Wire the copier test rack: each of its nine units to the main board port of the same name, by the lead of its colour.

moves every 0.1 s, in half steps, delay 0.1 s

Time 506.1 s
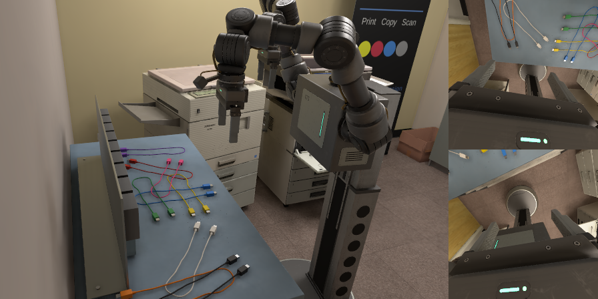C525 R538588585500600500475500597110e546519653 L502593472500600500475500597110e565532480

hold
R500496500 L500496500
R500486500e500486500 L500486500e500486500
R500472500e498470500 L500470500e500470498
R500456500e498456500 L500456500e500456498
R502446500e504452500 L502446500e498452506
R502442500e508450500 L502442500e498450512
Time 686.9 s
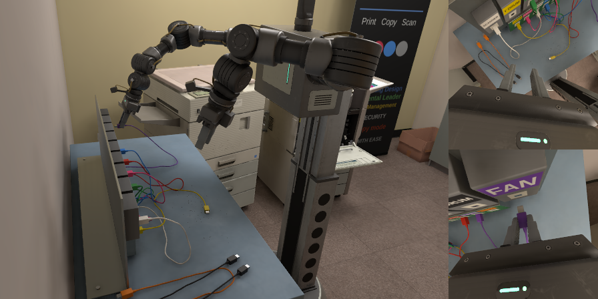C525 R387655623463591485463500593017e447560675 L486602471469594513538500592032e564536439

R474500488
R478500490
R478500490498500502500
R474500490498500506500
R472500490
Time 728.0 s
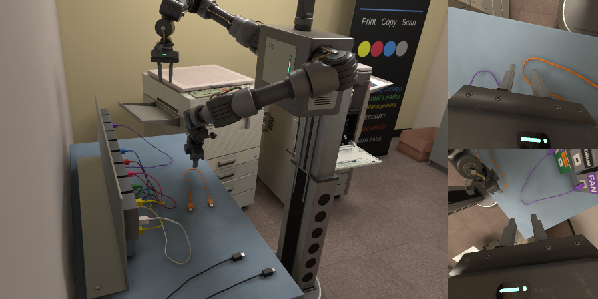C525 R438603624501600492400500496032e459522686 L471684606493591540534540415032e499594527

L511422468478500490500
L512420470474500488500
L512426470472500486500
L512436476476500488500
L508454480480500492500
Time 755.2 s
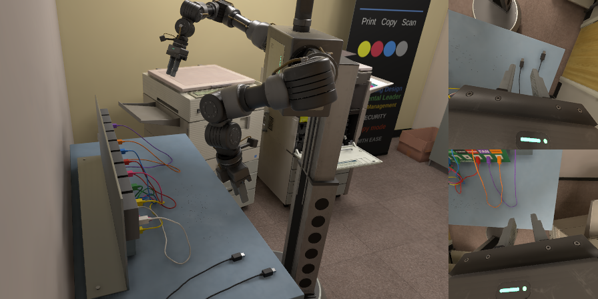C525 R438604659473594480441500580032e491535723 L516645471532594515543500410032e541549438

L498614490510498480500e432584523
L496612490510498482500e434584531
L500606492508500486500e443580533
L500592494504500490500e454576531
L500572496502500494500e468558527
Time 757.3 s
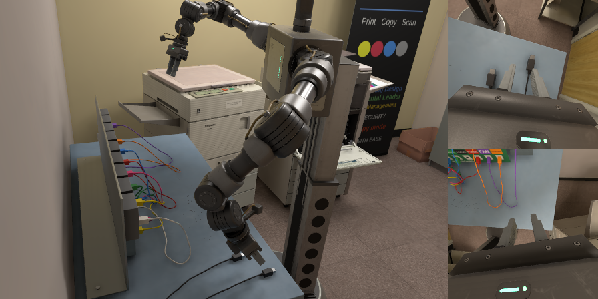C525 R438604659473594480440500580032e491535723 L534684454551583523541500409032e534577442

L518498488500502500500e512498494
Le504500498
L500500500
hold
hold
hold
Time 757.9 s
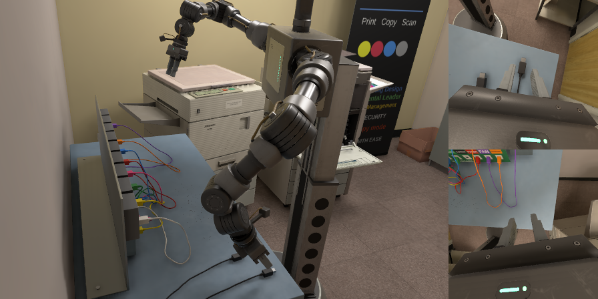C525 R438604659473594480441500580032e491535723 L536684452552583522540500408032e536577441

L506516504500498500500
L514532506e504526504
L516544506500496500500
L512546504
L506540502
L502532502500500500500
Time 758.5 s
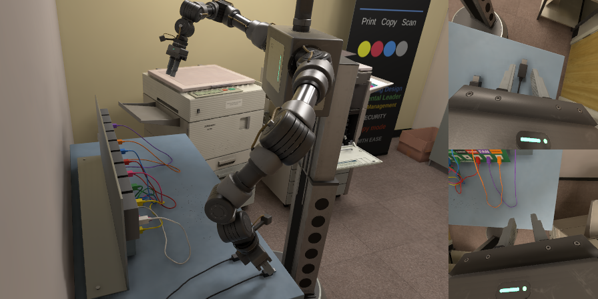C525 R438604659473594480440500580032e491535723 L539693453551583524542500409032e535584443

L500518502
hold
hold
L502500500500500500468
hold
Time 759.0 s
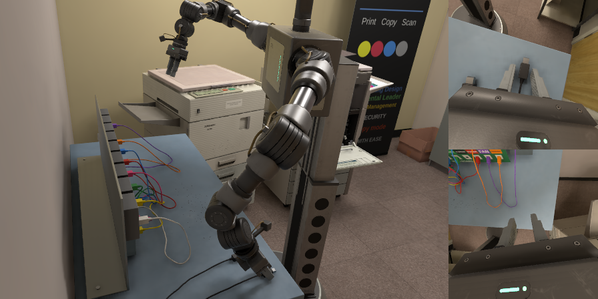C525 R438604659473594480441500580032e491535723 L539696453551582524542500409032e534585444

L500500500
hold
hold
hold
L498474498
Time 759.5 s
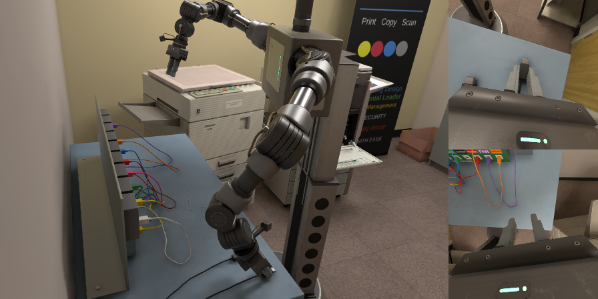C525 R438604659473594480441500580032e491535723 L539696453551582524542500409017e534585444

L494446498
L488420502500496502500
L482410510500490502500
L472408520498480504500
L461412533496472508500
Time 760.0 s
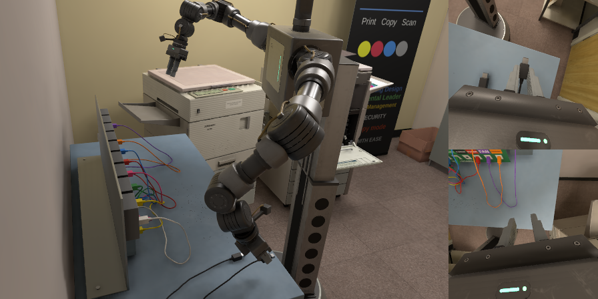C525 R438604659473594480441500580032e491535723 L535678455548584526548500412017e542574439

L453420545492464510500
L447426553492458510500
L443430557490454510500
L441434557490452510500
L441438561490450510500
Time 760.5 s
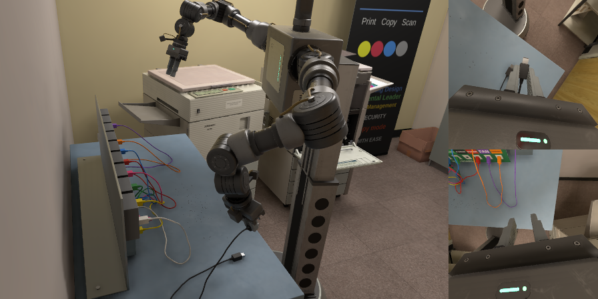C525 R438604659473594480441500580032e491535723 L522660467529590532575499434017e553566435

L441444565490448508500
L439450569492444506500
L437456573492442504500
L437462577494440502500e476488502
L437466577494440502500
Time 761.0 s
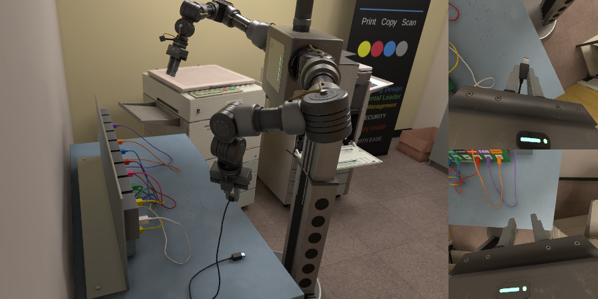C525 R438604659473594480441500580032e491535723 L507648485509594534597500476017e552563435

L439472579496438500500
L437478583498436500500
L439484583498436500500
L441488581500436500500
L439492581500436500500
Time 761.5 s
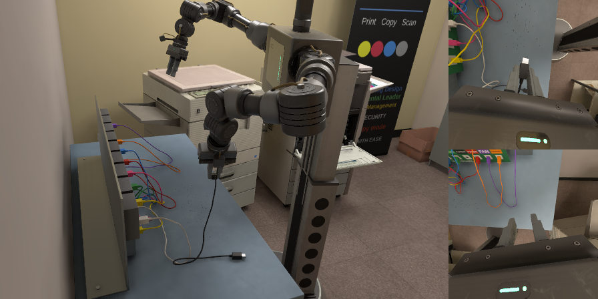C525 R438604659473594480441500580032e491535723 L491642505491595531596500529017e537562439

L439498581502438500500e405498542
L435502581502438502500
L435508577502438502500
L433516575502438504500
L433522571504440504500
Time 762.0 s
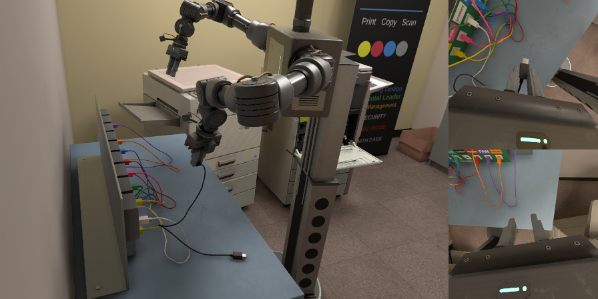C525 R438604659473594480441500580032e491535723 L475644524475594523568500574017e512564453

L431528569504442506500
L431532565504444506500
L431538561504448508500
L431544555504450510500e435532591
L431552549502452510500e444538593
